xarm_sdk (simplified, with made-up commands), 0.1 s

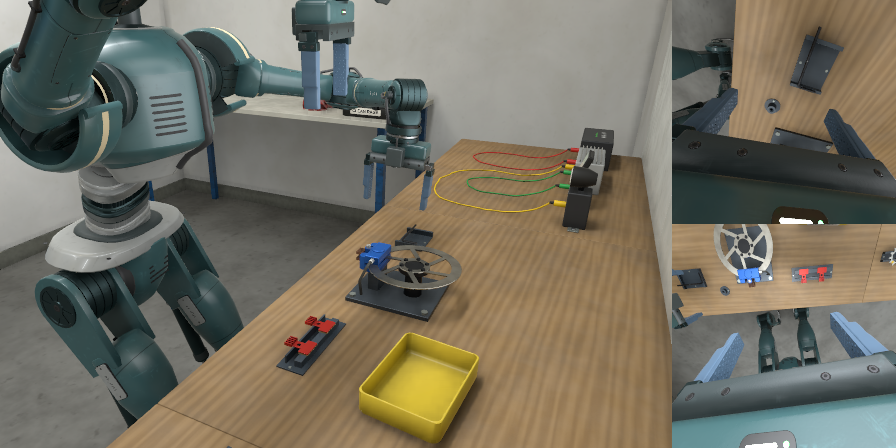R 410 -74 360, 0 0 -100, 0 -100 0, 110. L 457 206 108, -6 -3 -100, 99 -9 -6, 110. Base. Camera 658 -777 476, -29 87 -39, 95 32 0
right.set_servo_cartesian([409.6, -73.9, 360.1, -180.0, 0.0, 0.0])
right.set_gripper_position(850)
left.set_servo_cartesian([457.2, 206.1, 108.3, -176.6, 2.2, 85.1])
left.set_gripper_position(850)
base.move(0.0, 0.0, 0.0)

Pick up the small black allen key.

right.set_servo_cartesian([409.7, -74.1, 360.0, -180.0, 0.0, 0.0])
left.set_servo_cartesian([469.0, 222.2, 107.0, -178.3, -3.5, 83.4])
base.move(-0.1, 0.0, 0.0)
